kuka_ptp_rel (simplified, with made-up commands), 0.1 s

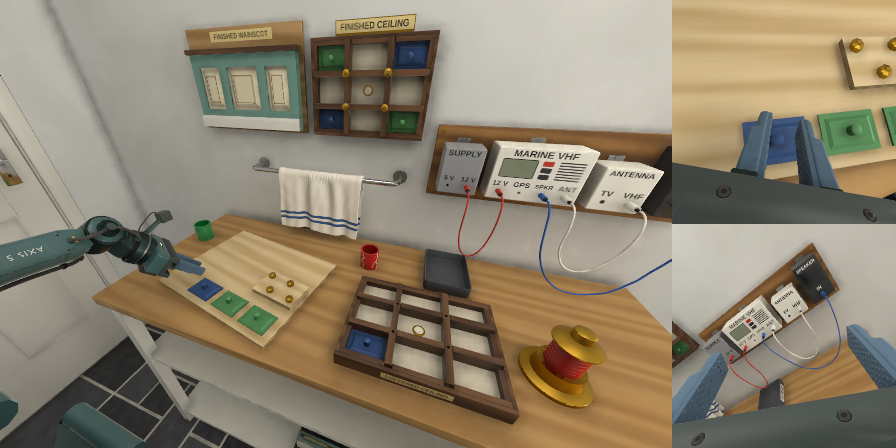R joints -17 53 76 138 -101 68 35, 345 -437 408, 100 4 -7, 1 -92 -40, 110. L joints 101 96 -113 87 -59 48 -52, 444 543 90, 58 -30 -76, -46 -89 -1, 23. Torso joints 297. Base. Head 21 30. Camera 114 32 500, 81 31 -50, 35 -94 0

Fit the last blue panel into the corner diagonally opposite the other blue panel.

R: PTP_REL {A1 -0.01, A2 0.05, A3 -0.04, A4 0.00, A5 -0.04, A6 -0.02, A7 0.05}
L: PTP_REL {A1 -0.96, A2 -0.56, A3 -1.15, A4 -0.44, A5 1.44, A6 -1.77, A7 -1.44}
